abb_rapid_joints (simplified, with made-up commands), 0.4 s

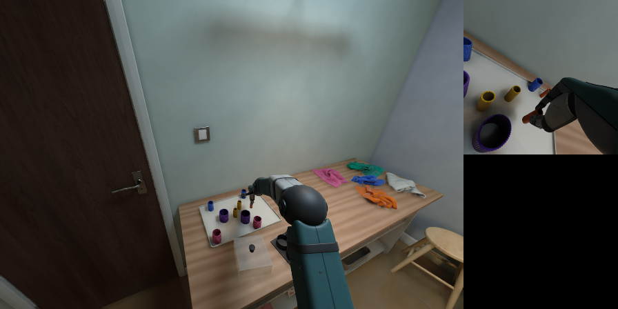R joints -7 40 86 15 0, 729 92 886, 3 1 -100, 99 11 4, 4, tips 15 32 124, 16 59 126, 7 44 66. Torso joints 547. Base. Camera 32 177 1530, 90 4 -44, 4 -100 0
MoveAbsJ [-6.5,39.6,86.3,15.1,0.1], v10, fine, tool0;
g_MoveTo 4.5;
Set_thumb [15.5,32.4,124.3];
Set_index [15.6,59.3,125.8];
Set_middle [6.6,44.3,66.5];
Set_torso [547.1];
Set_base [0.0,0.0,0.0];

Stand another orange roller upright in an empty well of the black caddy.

MoveAbsJ [-2.8,27.1,100.7,13.6,-0.2], v300, fine, tool0;
g_MoveTo 0.0;
Set_thumb [15.3,40.1,122.5];
Set_index [16.7,51.9,123.4];
Set_middle [6.6,44.3,64.9];
Set_base [-0.1,0.0,0.0];
